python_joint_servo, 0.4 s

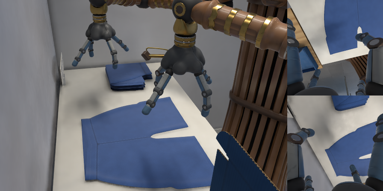R joints 90 87 -81 114 91 -99 -64, 516 -556 260, 0 0 -100, 2 100 0, 172, tips 0 -96 179, 145 0 158, 0 95 179, -145 0 158. L joints 25 94 -81 106 -83 98 -9, 602 -9 312, 0 1 -100, -2 -100 -1, 172, tips 0 96 179, 146 0 158, 0 -96 179, -146 0 158. Torso joints 299. Base. Camera 1194 454 740, -60 -64 -49, -73 68 1
right.servo_j([1.562, 1.519, -1.419, 1.998, 1.587, -1.730, -1.119])
right.gripper.move(0.172)
right.move_thumb(0.000, -0.096, 0.179)
right.move_index(0.145, 0.000, 0.158)
right.move_middle(0.000, 0.095, 0.179)
right.move_ring(-0.145, 0.000, 0.158)
left.servo_j([0.434, 1.642, -1.406, 1.855, -1.457, 1.713, -0.154])
left.gripper.move(0.172)
left.move_thumb(0.000, 0.096, 0.179)
left.move_index(0.146, 0.000, 0.158)
left.move_middle(0.000, -0.096, 0.179)
left.move_ring(-0.146, 0.000, 0.158)
torso.move(0.299)
base.move(0.000, 0.000, 0.000)

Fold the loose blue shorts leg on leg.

right.servo_j([1.524, 1.509, -1.432, 1.983, 1.566, -1.721, -1.064])
right.gripper.move(0.146)
right.move_thumb(0.000, -0.086, 0.179)
right.move_index(0.146, 0.000, 0.158)
right.move_middle(0.000, 0.077, 0.179)
right.move_ring(-0.146, 0.000, 0.158)
left.servo_j([0.365, 1.633, -1.425, 1.896, -1.466, 1.686, -0.080])
left.gripper.move(0.146)
left.move_thumb(0.000, 0.086, 0.179)
left.move_middle(0.000, -0.078, 0.179)
